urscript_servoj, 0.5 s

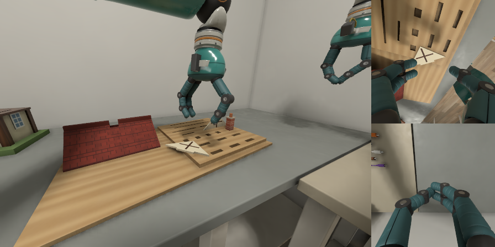R joints 84 95 -42 75 95 -102 -15, 507 -535 201, 2 1 -100, 94 33 3, 0, tips 0 -5 144, 12 4 146, -12 4 146. L joints 123 21 -80 75 -82 91 -65, 474 -98 109, -4 7 -100, -82 -57 -1, 61, tips 0 40 138, 12 -38 139, -12 -38 139. Torso joints 381. Base. Head -9 18. Camera 187 -15 188, 94 -15 -31, -16 -99 0
servoj([1.4574, 1.6561, -0.7332, 1.3101, 1.6658, -1.7781, -0.2574]) # right
rq_move(255) # right
set_thumb([0.000, -0.005, 0.144]) # right
set_index([0.012, 0.004, 0.146]) # right
set_middle([-0.012, 0.004, 0.146]) # right
servoj([2.1425, 0.3650, -1.3957, 1.3115, -1.4240, 1.5905, -1.1311]) # left
rq_move(132) # left
set_thumb([0.000, 0.040, 0.138]) # left
set_index([0.012, -0.038, 0.139]) # left
set_middle([-0.012, -0.038, 0.139]) # left
set_torso([0.381])
set_base([0.000, 0.000, 0.0000])
set_head([-0.1577, 0.3141])

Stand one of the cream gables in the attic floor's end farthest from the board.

set_thumb([0.000, -0.004, 0.144]) # right
set_index([0.012, 0.002, 0.145]) # right
set_middle([-0.012, 0.003, 0.146]) # right
servoj([2.1006, 0.3964, -1.4026, 1.3714, -1.4853, 1.5521, -1.4880]) # left
set_thumb([0.000, 0.040, 0.139]) # left
set_base([0.000, 0.000, 0.0001])
set_head([-0.1604, 0.3141])
